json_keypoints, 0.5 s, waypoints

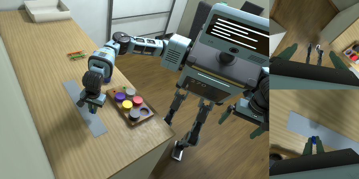R 573 -484 59, 1 -1 -100, 17 -98 1, 13. L 487 112 281, 0 0 -100, 0 -100 0, 110. Base. Camera 1031 -152 791, -68 -21 -70, -44 89 16
{"right": {"points": [572.3, -483.0, 179.1, 570.2, -467.5, 59.0, 575.9, -499.9, 59.2]}, "left": {"points": [487.2, 112.7, 401.4, 487.1, 47.3, 281.6, 486.9, 177.3, 281.2]}, "base": [0.0, 0.0, 0.000]}

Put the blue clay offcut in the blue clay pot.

{"right": {"points": [465.9, -520.9, 205.9, 465.7, -506.5, 85.9, 465.9, -536.2, 86.0]}, "left": {"points": [486.5, 112.3, 401.7, 486.6, 47.0, 281.9, 486.4, 177.0, 281.5]}, "base": [0.0, -0.1, 0.000]}
